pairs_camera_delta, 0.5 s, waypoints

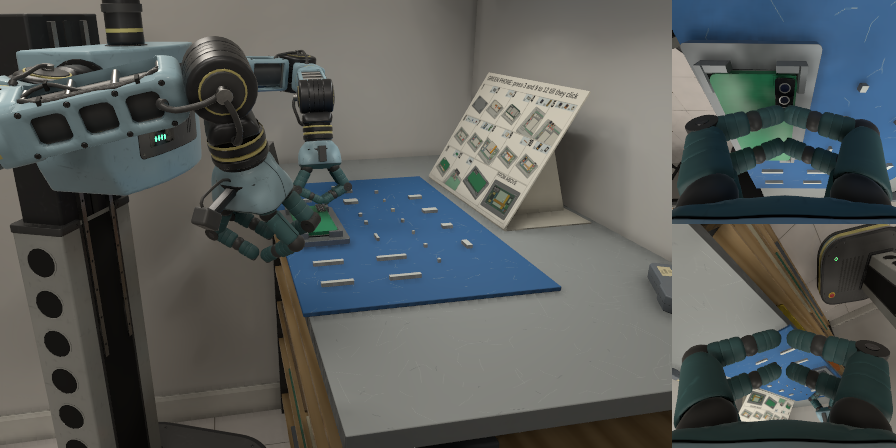R -77 35 688, 16 78 60, -91 -13 40, 4, tips 19 -10 109, 19 10 109, -19 9 109, -19 -10 109. L -28 -33 1173, 6 99 11, 98 -7 17, 0, tips 19 6 109, 19 -6 109, -19 -6 109, -19 6 110. Base. Camera 401, -1 -94 -33

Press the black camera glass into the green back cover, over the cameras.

R: position x=+0 y=+0 z=+0 grip=+1 index index_x=+0 index_y=+1 index_z=+0 middle middle_x=+0 middle_y=+0 middle_z=+0 ring ring_x=+0 ring_y=+0 ring_z=+0 | L: position x=+0 y=+16 z=+4 rotation rx=+1.4 ry=-0.3 rz=+0.1 thumb thumb_x=+0 thumb_y=-2 thumb_z=-1 index index_x=+0 index_y=+2 index_z=-2 middle middle_x=+0 middle_y=+3 middle_z=-2 ring ring_x=+0 ring_y=-2 ring_z=-2 | base forward=+0 left=+0 turn_left=+0.0
